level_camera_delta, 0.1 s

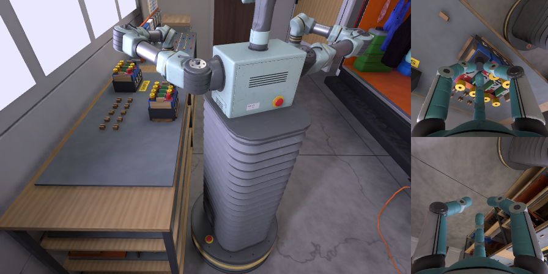R 472 498 1206, 0 100 0, -100 0 -2, 34, tips 0 -25 146, 22 12 147, -22 12 147. L -190 549 1175, 0 100 0, 92 0 -39, 17, tips 0 18 146, 14 -8 145, -14 -8 145. Base. Camera 729, 1 64 77, 100 -1 0

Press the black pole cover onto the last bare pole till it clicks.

R500500500500500500501t500500500i500501500m499500500 L500500500500500500513t500505501i506497501m494496501 B500500500
